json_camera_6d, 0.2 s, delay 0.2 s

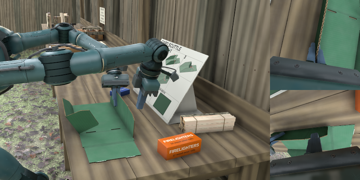R 17 52 943, -23 83 51, 26 55 -79, 0. L -75 56 1144, 10 98 -19, -95 3 -31, 2. Base. Camera 474, 3 -94 -33
{"right": {"position": [0.017, 0.052, 0.943], "rotation": [0.937, 0.046, 0.345, 0.264, 0.553, -0.790], "gripper": 0.000}, "left": {"position": [-0.075, 0.056, 1.144], "rotation": [0.298, -0.213, -0.931, -0.950, 0.034, -0.311], "gripper": 0.002}, "base": [0.000, 0.000, 0.000]}

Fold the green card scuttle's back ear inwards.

{"right": {"position": [0.021, 0.120, 0.967], "rotation": [0.934, 0.079, 0.348, 0.251, 0.548, -0.798], "gripper": 0.000}, "left": {"position": [-0.075, 0.058, 1.144], "rotation": [0.299, -0.203, -0.932, -0.949, 0.033, -0.312], "gripper": 0.000}, "base": [0.000, 0.000, 0.000]}
